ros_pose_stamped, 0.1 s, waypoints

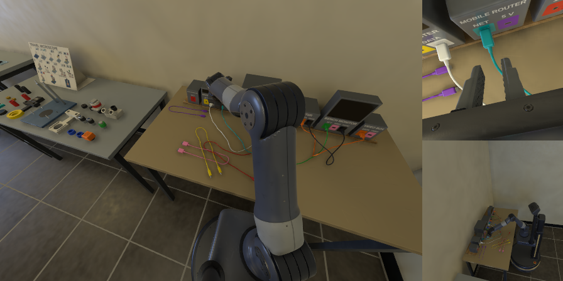R 620 315 95, 50 -1 -87, 0 -100 1, 25. Base. Camera 12 178 592, 58 19 -79, 31 -95 0
pose: {position: {x: 0.6205, y: 0.3150, z: 0.0951}, orientation: {x: 0.966, y: 0.001, z: 0.258, w: 0.005}}
gripper: {position: 0.0249}
base: {forward: 0.0000, left: 0.0000, turn_left: 0.000}

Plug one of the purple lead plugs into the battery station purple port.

pose: {position: {x: 0.6176, y: 0.3151, z: 0.0962}, orientation: {x: 0.967, y: 0.001, z: 0.256, w: 0.005}}
base: {forward: 0.0000, left: 0.0002, turn_left: 0.000}
